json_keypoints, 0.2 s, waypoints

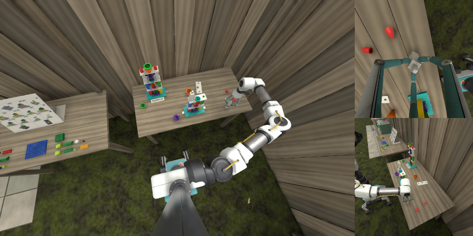R 513 -619 94, 0 0 -100, -68 73 0, 25, tips 0 -17 198, 18 10 199, -18 9 199. Base. Camera 112 -25 1081, 35 -8 -93, -23 -97 -1
{"arm": {"points": [513.5, -618.1, 214.3, 528.6, -635.0, 94.4, 497.8, -602.1, 94.3], "thumb": [0.0, -16.8, 197.7], "index": [17.7, 9.6, 198.7], "middle": [-17.8, 9.0, 198.8]}, "base": [0.0, 0.0, 0.000]}

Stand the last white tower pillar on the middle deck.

{"arm": {"points": [513.0, -617.9, 236.5, 523.1, -629.5, 116.5, 502.2, -607.2, 116.5], "thumb": [0.0, -4.3, 193.8], "index": [-2.0, -1.2, 191.1], "middle": [2.0, -1.7, 191.2]}}
